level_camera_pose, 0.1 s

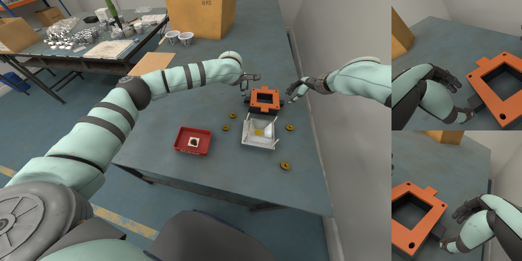R 336 398 405, -33 94 9, 28 0 96, 40, tips 13 12 105, 18 66 105, 4 65 105. L 172 397 454, 33 94 -9, -29 0 -96, 40, tips 13 -13 104, 18 -66 106, 4 -66 105. Base. Camera 464, -9 83 56, 99 11 0
R584599351467594509528500596040t500500500i500500500m500500500 L543599364533594491471500404040t500500500i500500500m500500500 B500500500

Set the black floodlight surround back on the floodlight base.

R583603352 L544603363533594490471500404041m500501500
